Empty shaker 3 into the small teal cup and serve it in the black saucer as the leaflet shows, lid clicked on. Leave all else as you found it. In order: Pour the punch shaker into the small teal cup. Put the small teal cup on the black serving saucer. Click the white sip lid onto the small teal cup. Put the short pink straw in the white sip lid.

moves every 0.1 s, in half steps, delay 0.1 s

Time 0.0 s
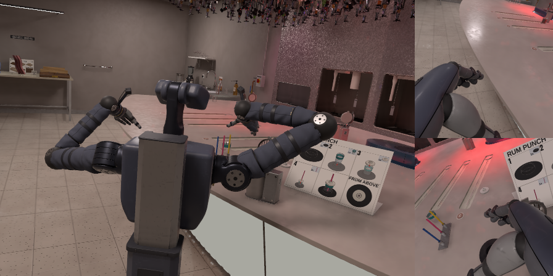C513 R544570619463556574591507541096t515488623i521606624m504606625r487607622l472604602e600545522 L420586656565566537544507410096t515512623i521394624m504394625r487393622l472396602e355615581

hold
R500496500 L500496500
R500488500e500488500 L500488500e500488500
R500476500e500476500 L500478500e499476498
R500466500e500466500 L499466498e499466498
R499458498e499462498 L499456498e501460504
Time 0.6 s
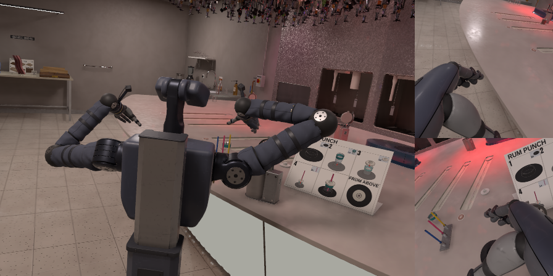C513 R544566620463556574591507541096t515488623i521606624m504606625r487607622l472604602e600542522 L420582656565566537544507410096t515512623i521394624m504394625r487393622l472396602e355612581

R499450498e499458498 L500450500e503456507
R500454500e499458498 L502454499e501458504
R500460500e500460500 L502460499e500460500
R500460500e500460500 L500462500e500460500
R500458500e500460500 L500458500e500460500
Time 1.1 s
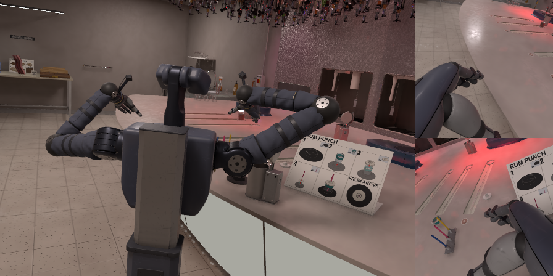C513 R544554619463556574591507541096t515488623i521606624m504606625r487607622l472604602e599531522 L420570656565566537544507410096t515512623i521394624m504394625r487393622l472396602e356601582

R500460500e500460500 L500460500e500460500
R500460500e500460500 L500460500e500460500
R500462500e500460500 L500462500e499462498
R500460500e500460500 L500460500e500460500
R500462500e502462499 L500462500e499462498
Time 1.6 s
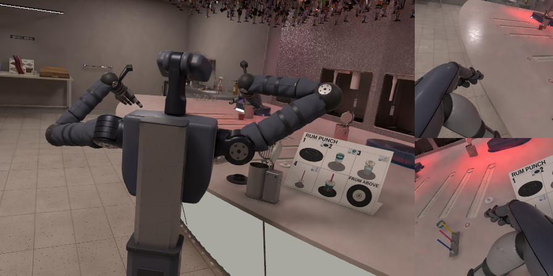C513 R544543619463556574591507541096t515488623i521606624m504606625r487607622l472604602e599520522 L420559656565566537544507410096t515512623i521394624m504394625r487393622l472396602e356590582

R502462499e502462499 L500462500e500462500
R502462499e502460499 L500462500e499460498
R500456500e500458500 L500456500e500456500
R500458500e500458500 L500456500e500458500
R500458500e500458500 L500458500e500458500
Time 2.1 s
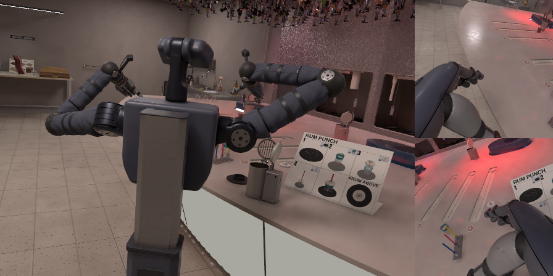C513 R544532620463556574591507541096t515488623i521606624m504606625r487607622l472604602e599510522 L420548656565566537544507410096t515512623i521394624m504394625r487393622l472396602e356579582

R500460500e500458500 L500460500e499460498
R500466500e501460502 L500466500e498462494
R499476498e503466503 L500476500e497470493
L499488498
R500498500
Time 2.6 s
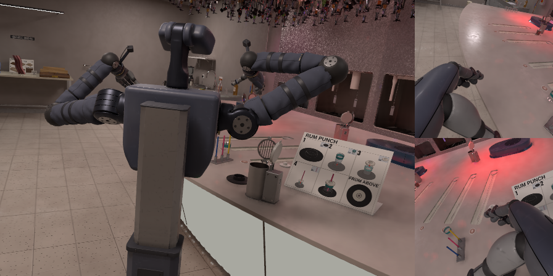C513 R544523619463556574591507541096t515488623i521606624m504606625r487607622l472604602e600499522 L420540656565566537544507410096t515512623i521394624m504394625r487393622l472396602e355569581

hold
hold
hold
hold
B500500496
B500500487
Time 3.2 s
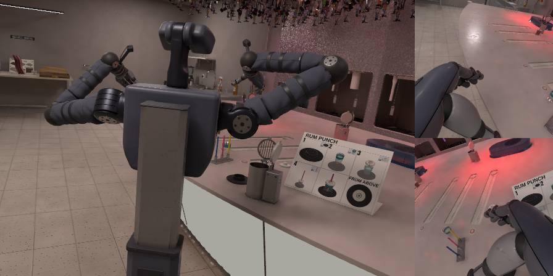C513 R544524619463556574591507541096t515488623i521606624m504606625r487607622l472604602e600498522 L420540656565566537544507410096t515512623i521394624m504394625r487393622l472396602e355568581

B500500475
L504500500 B500500463
R506500498 B500500453
L506498500 B500500444
B500500436
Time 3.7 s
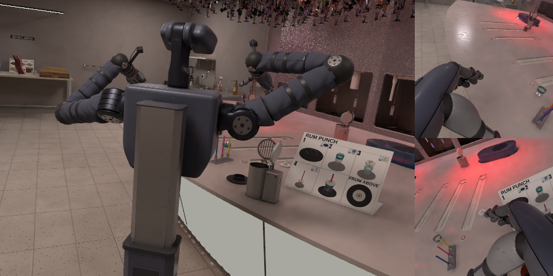C513 R555524612471556577595506531096t515488623i521606624m504606625r487607622l472604602e600499509 L435540661569566530534507406096t515512623i521394624m504394625r487393622l472396602e363568593

B500500429
B500500425
B500500422
R501500497 L502500499 B500500421
B500500422
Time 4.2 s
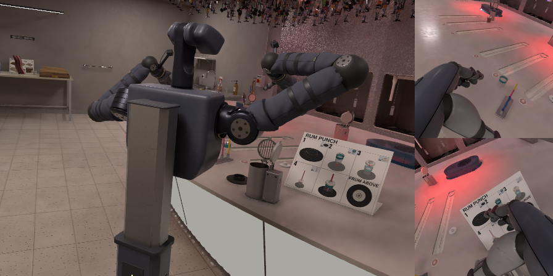C513 R578524587492556582600507505096t515488623i521606624m504606625r487607622l472604602e595499477 L476540667574566511509507401096t515512623i521394624m504394625r487393622l472396602e388568620

B500500425
B500500429
R498498501 B500500435
B500500443
L496498501 B500500452
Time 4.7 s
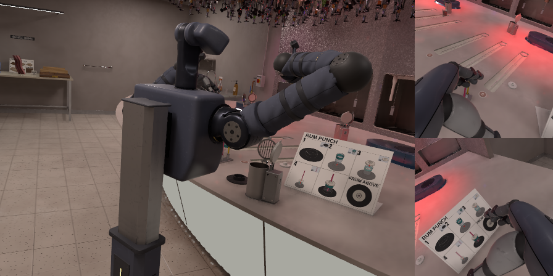C513 R595524556515556582597507478096t515488623i521606624m504606625r487607622l472604602e581499445 L518540661574566491481507402096t515512623i521394624m504394625r487393622l472396602e421568640

R499500503 B500500462
B500500474
B500500486
R497498503 L496500501
hold
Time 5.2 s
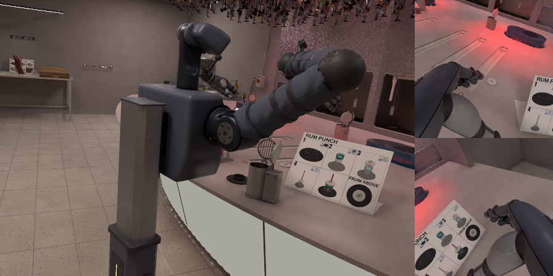C513 R599524541525556579594507466096t515488623i521606624m504606625r487607622l472604602e571499433 L536539655572566481469507405096t515512623i521394624m504394625r487393622l472396602e437568646

hold
R500500500
L500500500
hold
hold
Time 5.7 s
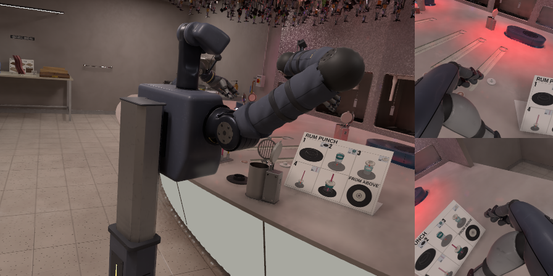C513 R599523542525556579594507466096t515488623i521606624m504606625r487607622l472604602e571498433 L536540655572566481469507405096t515512623i521394624m504394625r487393622l472396602e437568646

hold
Lt500501500i500499500
Lt500506498i500493497m500496498r500499499
Lt500514493i500484491m500489494r500492496l500496497
Lt502520487i500479485m500481487r500484490l499489492
Lt502518486i500483487m500481486r500482488l499485488
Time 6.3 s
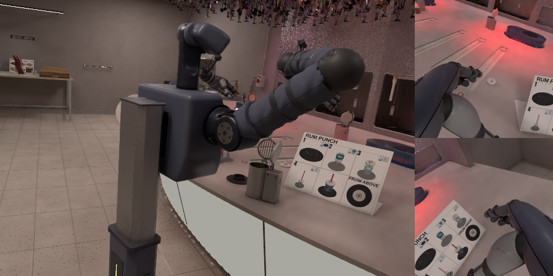C513 R599523542525556579594507466096t515488623i521606624m504606625r487607622l472604602e571498433 L535540655572566481469507405096t515521619i521386620m504387621r487388619l472394601e437568646

Lt499511491i500489490r500488491l498485486
Li500494494m500493494r500493494
Lt499501498r500494495
Lm500499499r500496496l499497496
L500510496499502498500t500493505i500510508m500508507r500509507l501506505
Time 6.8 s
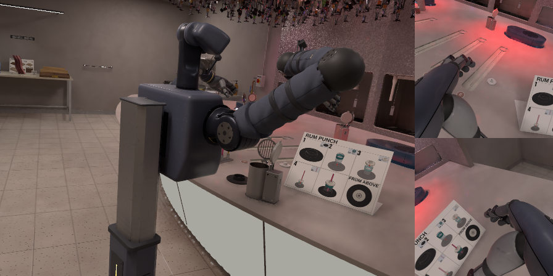C513 R599523542525556579594507466096t515488623i521606624m504606625r487607622l472604602e571498433 L535540655572566481469507405096t515536607i521370607m504369608r487371606l471380590e437568646

L504532488497504497500t500488509i500513510m500512510r500513510
L505560479496506495500t500489509i500513510m500512510r500512509l501505505
L504586473495508491500t500491506i500506504m500506504
L503600469492510490500t500496503i500500499m500501500r500503502
L502606467491512488500t500499500i500504501m500503500r500501501
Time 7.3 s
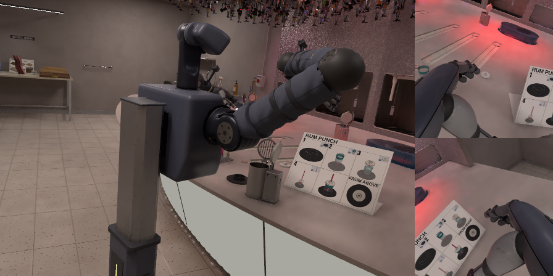C513 R599524542525556579594507466096t515488623i521606624m504606625r487607622l472604602e571498433 L537554650574562475464505407096t515523617i521384618m504382618r487383616l472387596e430575642

L502608467491512488500t500507496i500502502m500503502
L502610467492510490500t500501499i500501502
L503608469492510490500t500493503i500499499m500499500
L505608468492512490500t500478508i500508502m500504501
L504608466490510491500t500499500i500501500m500500501
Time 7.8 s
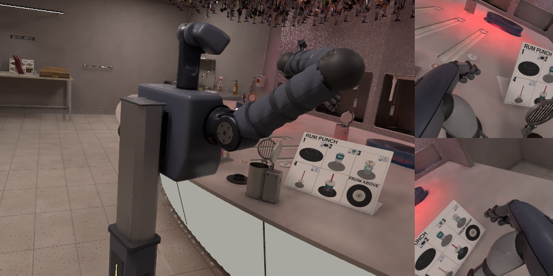C513 R599523542525556579594507466096t515488623i521606624m504606625r487607622l472604602e571498433 L538583641577552463455503411096t515520618i521385618m504384619r487384616l472387596e417590628

L507608463490510491500t500499500m500501500
L511606462492512490500t500490502i500505502m500504501
L517604459492512490500t500503499i500497499m500500499
L526600456492510490500t500496502i500502501m500502501
L536592450492510490500t500512496i500495499m500497500
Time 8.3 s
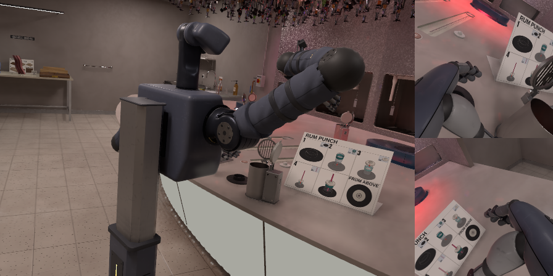C513 R599523542525556579594507466096t515488623i521606624m504606625r487607622l472604602e571498433 L541611630577541451446501416096t515512621i521388620m504387620r487384616l472387596e413601616

L539576451492512490500
L537556458493510492500
L526534473496506495500
L512514487
hold
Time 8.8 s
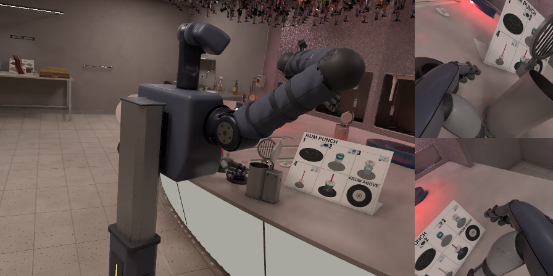C513 R599524542525556579594507466096t515488623i521606624m504606625r487607622l472604602e571498433 L550626619575533443439500421096t515521618i521385619m504385621r487384616l472387596e420607615

hold
hold
L518502491498502501500
L537502484498506501500
L549502477500508500500
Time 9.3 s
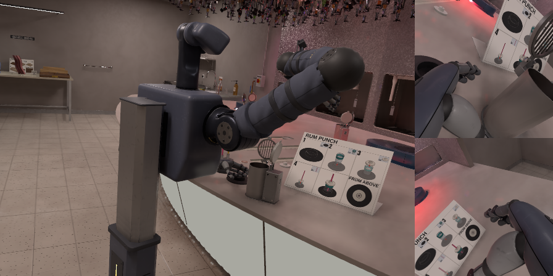C513 R599523542525556579594506466096t515488623i521606624m504606625r487607622l472604602e571498433 L552627617574532441438499421096t515521618i521385619m504385621r487384616l472387596e422608614

L552504474500506500500
L550506468
L546506463
L542506465
L538506466
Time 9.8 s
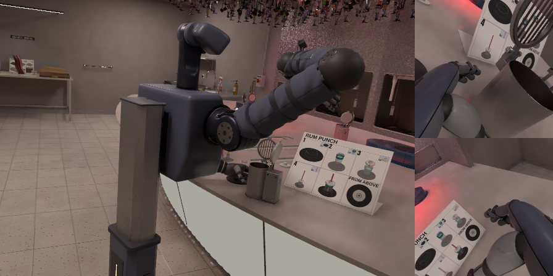C513 R599523542525556579594507466096t515488623i521606624m504606625r487607622l472604602e571498433 L566628609572532439435499424096t515521618i521385619m504385621r487384616l472387596e435616610

L534504472
L527504477
L524504480
L520504479
L514502486
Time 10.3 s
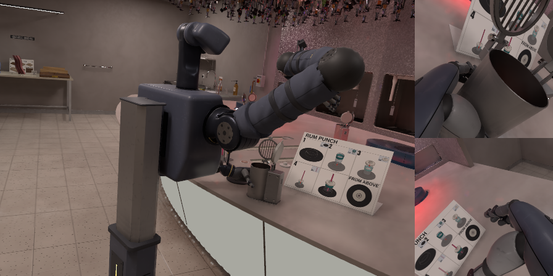C513 R599523542525556579594506466096t515488623i521606624m504606625r487607622l472604602e571498433 L574629603572532439435500424096t515521618i521385619m504385621r487384616l472387596e444622602

hold
hold
hold
L489498511
L476496522
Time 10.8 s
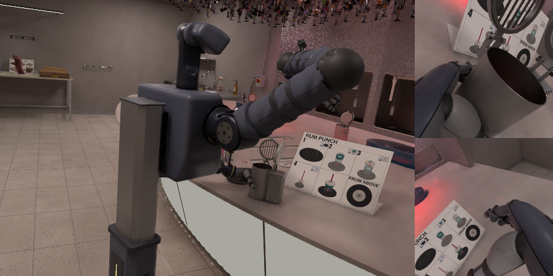C513 R599523542525556579594506466096t515488623i521606624m504606625r487607622l472604602e571498433 L575629602572532439435499424096t515521618i521385619m504385621r487384616l472387596e445623601

L468496529
L463494531
L460494535
L457492538503500501500
L444492543504494500500
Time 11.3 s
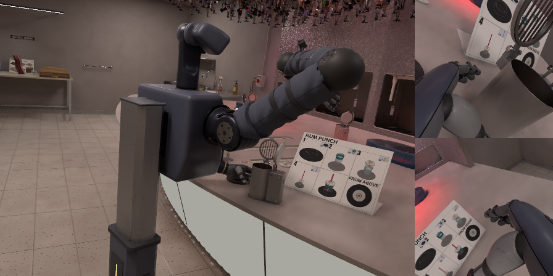C513 R599523542525556579594507466096t515488623i521606624m504606625r487607622l472604602e571498433 L565628610572533439436500423096t515521618i521385619m504385621r487384616l472387596e437618608

L434492545504488500500
L438494534500492500500
L453496522497500499500
L475498512
L493500505497502499500
